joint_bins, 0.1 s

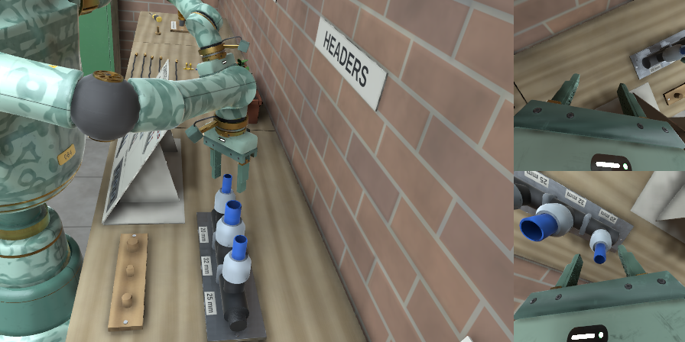R joints 87 -3 -97 67 -126 96 163, 485 66 155, 6 0 -100, -87 50 -5, 65. L joints 108 81 -116 131 -131 69 20, 413 323 212, 41 -13 -90, -29 -96 0, 70. Torso joints 403. Base. Camera 630 -683 672, -10 84 -54, 97 19 12

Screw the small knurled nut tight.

137 132 131 138 129 129 122 151 128 128 128 128 128 128 128 162 128 128 128 128
